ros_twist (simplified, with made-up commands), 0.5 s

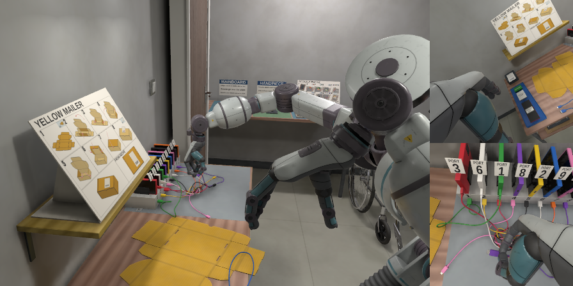R 738 -453 117, -49 45 -75, 68 -34 -65, 0, tips 25 51 134, 29 67 136, 9 56 78. L 458 449 479, 0 0 -100, -100 0 0, 119, tips 21 14 152, 30 -130 154, 6 -130 154. Base. Camera 566 998 825, 7 -94 -35, -100 -8 2

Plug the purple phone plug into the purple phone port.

right_twist: {linear: {x: 0.063, y: -0.067, z: 0.038}, angular: {x: 0.33, y: 0.32, z: -0.54}}
right_gripper: {position: 0.000}
right_thumb: {thumb_x: 0.000, thumb_y: 0.000, thumb_z: 0.000}
right_index: {index_x: 0.000, index_y: 0.000, index_z: 0.000}
right_middle: {middle_x: 0.000, middle_y: 0.000, middle_z: 0.000}
left_twist: {linear: {x: 0.000, y: 0.000, z: 0.000}, angular: {x: 0.00, y: 0.00, z: 0.00}}
left_gripper: {position: 0.119}
left_thumb: {thumb_x: 0.000, thumb_y: 0.000, thumb_z: 0.000}
left_index: {index_x: 0.000, index_y: 0.000, index_z: 0.000}
left_middle: {middle_x: 0.000, middle_y: 0.000, middle_z: 0.000}
cmd_vel: {linear: {x: 0.000, y: 0.000}, angular: {z: 0.000}}
